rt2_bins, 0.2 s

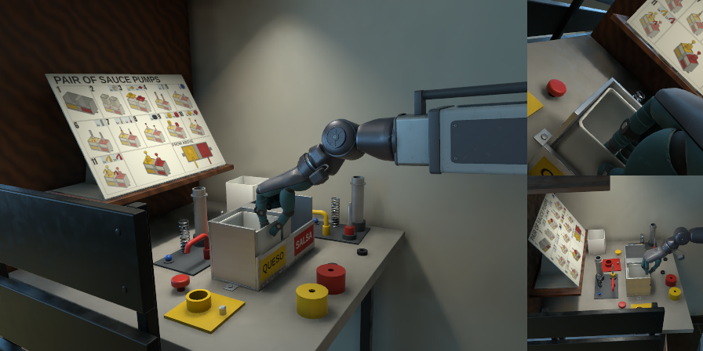R 694 -100 110, 18 0 -98, 98 0 18, 1, tips 16 40 122, 23 57 122, 6 55 123, -8 29 63, -17 30 56. Base. Camera 385 603 388, 40 -89 -22, -91 -41 -3

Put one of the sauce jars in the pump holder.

0 128 129 129 128 128 127 250 128 126 128 128 130 128 128 130 128 128 128 128 128 128 128 128 128 128
